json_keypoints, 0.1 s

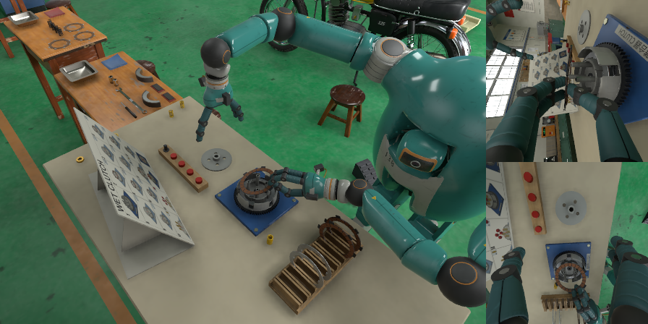R 524 -378 202, -1 -1 -100, -98 -19 2, 126, tips 0 -75 146, 12 74 147, -12 74 147. L 457 -177 109, 62 -75 -22, -15 16 -98, 0, tips 0 6 145, 12 -7 146, -12 -7 146. Base. Camera 863 310 848, -36 -59 -72, -86 51 1
{"right": {"points": [525.8, -376.2, 322.0, 595.9, -363.8, 200.9, 452.4, -391.5, 203.2], "thumb": [0.0, -74.9, 145.6], "index": [11.5, 73.7, 146.7], "middle": [-11.5, 73.7, 146.7]}, "left": {"points": [383.1, -86.6, 134.8, 456.0, -175.5, 98.8, 458.9, -178.8, 118.4], "thumb": [0.0, 6.5, 144.6], "index": [11.5, -7.0, 146.2], "middle": [-11.5, -7.2, 145.8]}, "base": [0.0, 0.0, 0.000]}

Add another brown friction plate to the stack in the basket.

{"right": {"points": [525.8, -376.1, 322.4, 595.9, -363.7, 201.3, 452.5, -391.4, 203.5], "index": [11.5, 73.6, 146.8]}, "left": {"points": [383.2, -87.7, 120.4, 456.5, -176.5, 85.3, 459.4, -179.5, 104.8], "thumb": [0.0, -20.4, 127.7], "index": [11.5, 15.6, 133.7], "middle": [-11.5, 13.3, 134.5]}, "base": [0.0, -0.2, 0.000]}
